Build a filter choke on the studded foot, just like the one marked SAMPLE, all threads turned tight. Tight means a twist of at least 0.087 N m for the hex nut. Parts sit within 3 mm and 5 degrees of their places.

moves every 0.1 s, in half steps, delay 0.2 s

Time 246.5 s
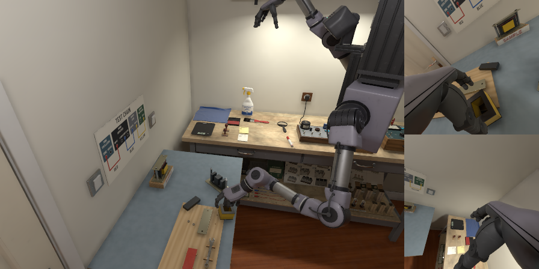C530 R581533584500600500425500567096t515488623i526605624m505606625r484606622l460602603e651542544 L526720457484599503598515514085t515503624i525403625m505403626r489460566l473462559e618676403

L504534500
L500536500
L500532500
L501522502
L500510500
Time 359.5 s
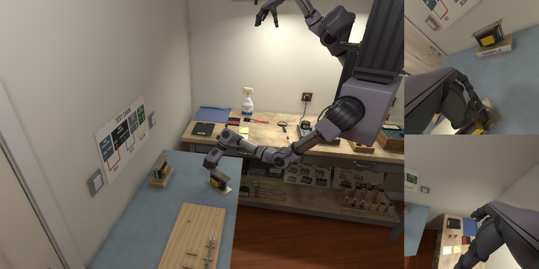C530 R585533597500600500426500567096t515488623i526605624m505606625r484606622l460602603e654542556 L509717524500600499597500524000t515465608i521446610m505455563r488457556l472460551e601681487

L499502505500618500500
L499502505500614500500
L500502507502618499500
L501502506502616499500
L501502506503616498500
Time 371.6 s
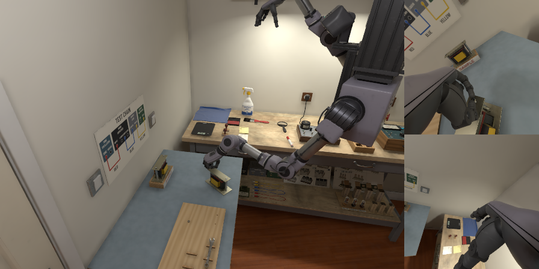C530 R585533598500600500426500567096t515488623i526605624m505606625r484606622l460602603e654542556 L508717525500600500596500471000t515465609i521446610m505456567r488459560l473461555e599683474

L499502503502616499500t502489495i499511493m500499498r500499498l500499498
L499502503502616499500
L502502503502616499500
L501502502502614499500t502488494m500500498r500499498l500500499
L501502502502610499500
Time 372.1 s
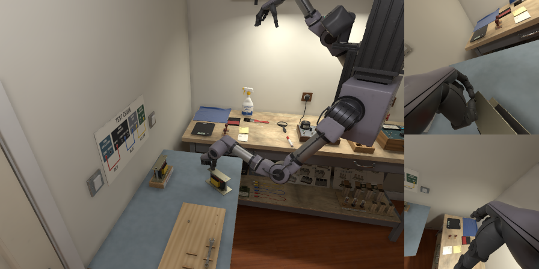C530 R585533598500600500426500567096t515488623i526605624m505606625r484606622l460602603e654542556 L508717525500600499514499401000t515465609i521446610m505455564r488458557l472460552e582673467

L501500502502574499500
hold
hold
L498500501499500498500
hold
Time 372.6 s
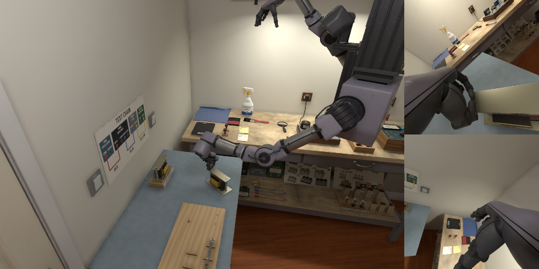C530 R585533597500600500426500567096t515488623i526605624m505606625r484606622l460602603e654542556 L509717526500600500462500407000t515465609i521446610m505455562r488457556l472460551e571661477

hold
L500500500
hold
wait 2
L498500501500494500500t502489495i499510494
L498500501500486500500t501495498i500505498
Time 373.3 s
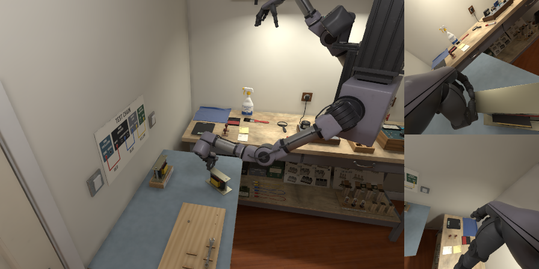C530 R585533598500600500426500567096t515488623i526605624m505606625r484606622l460602603e654542556 L509717526500600500462500407000t515465609i521446610m505455562r488457556l472460551e571661478

L498500501500474500500t500501500i500499500
L498502501500460500500
L497502499500430500500t500501500
L498502497500402500500t500502500i500498500
L502502496500386500500t500503500i500496500m500501502r500501502l500501502
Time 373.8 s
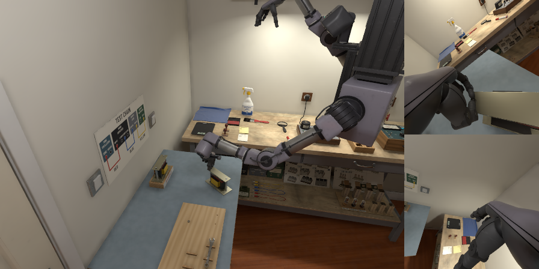C530 R585533598500600500426500567096t515488623i526605624m505606625r484606622l460602603e654542556 L508717526500600500485500401000t515466609i522446610m505455562r488457556l472460551e577669470

L501500497501384502500t500505500i501492500m500501505r500502504l500501504
L501500497501384502500t500503500m500500506r500501505l500502505
L501500497501384502500t500501500i500496500m500500506r500501505l500501505
L503502498499382503500m500500506r500501505l500501504
L503500498498384501500m500500505r500501505
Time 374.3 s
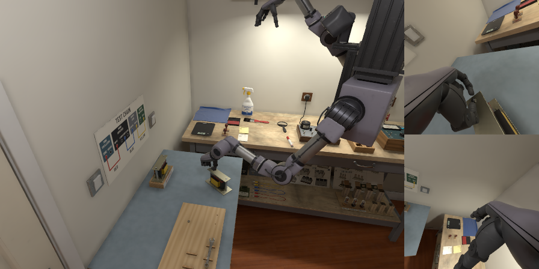C530 R585533598500600500426500567096t515488623i526605624m505606625r484606622l460602603e654542556 L508717525501600500576499435008t515470609i522438610m505456568r488458560l473462556e596682469

L503500498498382501500r500501504
L502500499497384502500m500500502
L504500502496382500500
L504500502497382499500
L503498501497384499500
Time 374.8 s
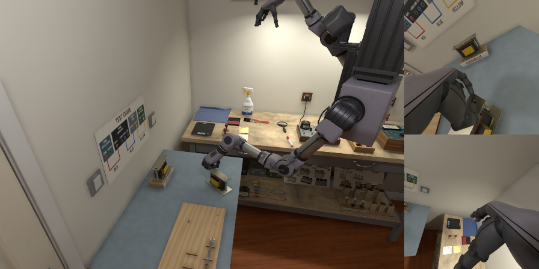C530 R585533598500600500426500567096t515488623i526605624m505606625r484606622l460602603e654542556 L509717524500600502594500534008t515470609i522437610m505456574r489460566l473462559e600679491

L504498500496392498500
L503496501496432498500
L503498501497472499500
hold
hold
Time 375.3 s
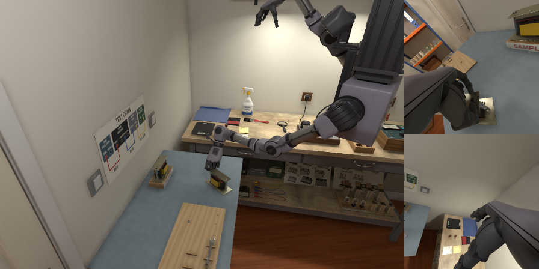C530 R585533598500600500426500567096t515488623i526605624m505606625r484606622l460602603e654542556 L509717524499600501539500592008t515470609i522437610m505456574r489460566l473462559e589665505

L500498500499502498500t501498500i500502500
L500500500499504498500t500495500i499506500
L499500498500506500500
L499500498500506500500t500496500i500506500
L500500500500508500500t500497499i499506499
